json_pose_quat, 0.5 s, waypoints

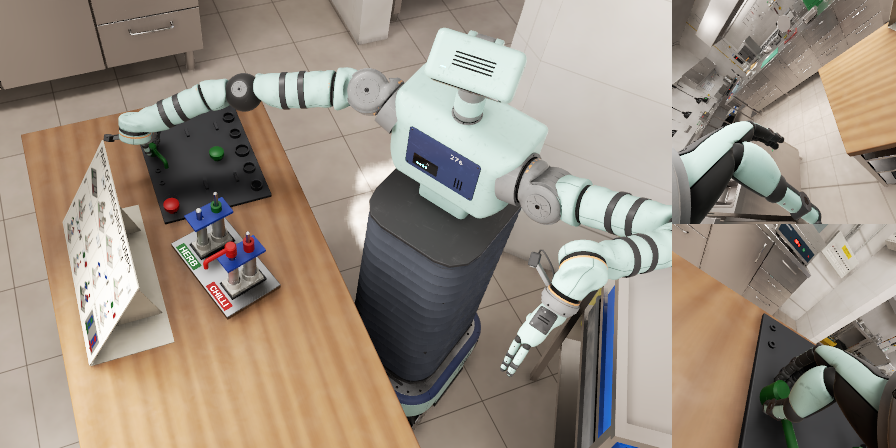R 336 -734 33, 0 0 -100, -86 -50 0, 21, tips 13 20 105, 18 54 106, 3 53 106. L 417 374 366, 0 0 -100, -100 0 0, 81, tips 13 10 103, 18 -89 104, 3 -90 105. Base. Camera 1137 425 1544, -49 -33 -81, -62 78 6
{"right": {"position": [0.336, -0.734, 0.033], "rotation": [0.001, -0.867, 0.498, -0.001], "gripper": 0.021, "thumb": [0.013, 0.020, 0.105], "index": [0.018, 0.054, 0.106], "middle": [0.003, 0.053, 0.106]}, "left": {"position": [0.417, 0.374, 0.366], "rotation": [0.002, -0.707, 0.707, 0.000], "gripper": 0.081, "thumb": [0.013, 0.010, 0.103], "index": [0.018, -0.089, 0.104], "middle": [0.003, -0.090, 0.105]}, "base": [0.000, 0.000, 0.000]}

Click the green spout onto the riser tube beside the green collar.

{"right": {"position": [0.336, -0.728, 0.061], "rotation": [0.001, -0.861, 0.509, 0.000], "gripper": 0.004, "thumb": [0.015, 0.042, 0.098], "index": [0.017, 0.040, 0.100], "middle": [0.004, 0.045, 0.102]}, "left": {"position": [0.418, 0.374, 0.366]}}
